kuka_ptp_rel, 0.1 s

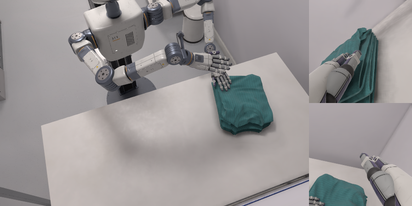R joints 100 -5 -69 67 86 -56 23, 544 263 383, -2 39 -92, 55 77 31, 30, tips 55 104 74, 27 144 97, 5 154 102, -18 145 97, -40 123 85. L joints 103 93 -139 113 -27 -15 109, 493 433 15, 42 -5 -91, -90 13 -42, 30, tips 56 -104 75, 27 -144 96, 4 -154 101, -18 -146 97, -40 -123 85. Torso joints 638. Base. Camera 1057 -245 1333, -43 18 -89, 46 89 -4

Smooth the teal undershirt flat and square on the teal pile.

R: PTP_REL {A1 -0.01, A2 -0.03, A3 0.00, A4 -0.07, A5 0.02, A6 0.00, A7 -0.05}
R: GRIP(29.0)
L: PTP_REL {A1 0.09, A2 -0.41, A3 -0.66, A4 -0.28, A5 -2.02, A6 -0.30, A7 2.18}
L: GRIP(28.9)
